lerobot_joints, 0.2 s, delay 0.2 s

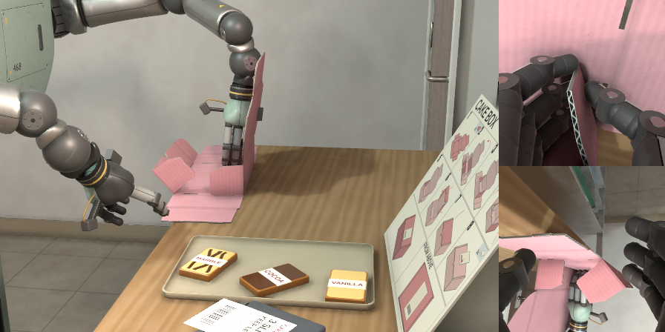R joints 111 84 -127 113 -38 25 -45, 482 -298 35, 25 67 -70, -96 23 -13, 76, tips 0 -50 145, 23 44 146, 0 44 146, -23 44 146. L joints 101 17 -112 74 -73 24 69, 587 91 21, -11 -10 -99, -19 98 -8, 0, tips 0 10 143, 23 -12 146, 0 -6 147, -23 1 143. Torso joints 683. Base. Camera 914 -1470 508, -18 94 -30, 98 18 -2
{"right_j1.pos": 110.8, "right_j2.pos": 84.3, "right_j3.pos": -127.2, "right_j4.pos": 112.9, "right_j5.pos": -37.9, "right_j6.pos": 25.0, "right_j7.pos": -45.3, "right_grip.pos": 60, "right_thumb_x.pos": 0.0, "right_thumb_y.pos": -49.8, "right_thumb_z.pos": 145.2, "right_index_x.pos": 23.0, "right_index_y.pos": 43.6, "right_index_z.pos": 146.5, "right_middle_x.pos": 0.0, "right_middle_y.pos": 43.9, "right_middle_z.pos": 146.5, "right_ring_x.pos": -23.0, "right_ring_y.pos": 43.7, "right_ring_z.pos": 146.4, "left_j1.pos": 100.8, "left_j2.pos": 17.0, "left_j3.pos": -111.9, "left_j4.pos": 74.4, "left_j5.pos": -72.8, "left_j6.pos": 23.5, "left_j7.pos": 68.9, "left_grip.pos": 0, "left_thumb_x.pos": 0.0, "left_thumb_y.pos": 9.7, "left_thumb_z.pos": 142.7, "left_index_x.pos": 23.0, "left_index_y.pos": -12.0, "left_index_z.pos": 145.6, "left_middle_x.pos": 0.0, "left_middle_y.pos": -6.3, "left_middle_z.pos": 146.6, "left_ring_x.pos": -23.0, "left_ring_y.pos": 1.3, "left_ring_z.pos": 143.2, "t1.pos": 683.0, "forward.pos": 0.0, "left.pos": 0.0, "turn_left.pos": 0.0}

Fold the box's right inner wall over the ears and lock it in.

{"right_j1.pos": 103.0, "right_j2.pos": 83.6, "right_j3.pos": -122.3, "right_j4.pos": 107.9, "right_j5.pos": -36.4, "right_j6.pos": 33.0, "right_j7.pos": -56.5, "right_grip.pos": 53, "right_thumb_x.pos": 0.0, "right_thumb_y.pos": -42.9, "right_thumb_z.pos": 145.2, "right_index_x.pos": 23.0, "right_index_y.pos": 41.2, "right_index_z.pos": 146.5, "right_middle_x.pos": 0.0, "right_middle_y.pos": 40.8, "right_middle_z.pos": 146.5, "right_ring_x.pos": -23.0, "right_ring_y.pos": 41.3, "right_ring_z.pos": 146.4, "left_j1.pos": 99.9, "left_j2.pos": 15.9, "left_j3.pos": -112.9, "left_j4.pos": 72.4, "left_j5.pos": -73.0, "left_j6.pos": 24.6, "left_j7.pos": 67.7, "left_grip.pos": 0, "left_thumb_x.pos": 0.0, "left_thumb_y.pos": 1.1, "left_thumb_z.pos": 139.4, "left_index_x.pos": 23.0, "left_index_y.pos": -8.2, "left_index_z.pos": 144.4, "left_middle_x.pos": 0.0, "left_middle_y.pos": 1.8, "left_middle_z.pos": 142.9, "left_ring_x.pos": -23.0, "left_ring_y.pos": 2.6, "left_ring_z.pos": 143.6, "t1.pos": 681.3, "forward.pos": 0.0, "left.pos": 0.0, "turn_left.pos": 0.0}
